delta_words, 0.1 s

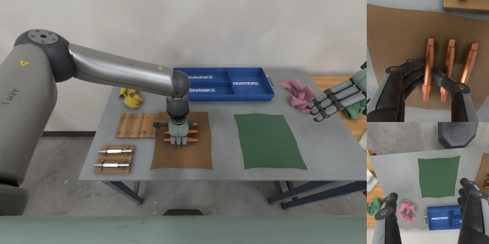R 443 337 278, 0 100 0, -100 0 0, 126, tips 0 -75 145, 23 74 147, 0 74 147, -23 74 147. L -19 605 338, 0 100 -1, 2 1 100, 13, tips 0 16 144, 23 -15 146, 0 -15 146, -23 -15 146. Base. Head 0 54. Camera 625, 0 81 58, 100 0 0

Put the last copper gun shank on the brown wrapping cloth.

R right 0 tipaway 0 L near 1 open 1t500499499i500499500m500500499r500499500 B500500500 E499500
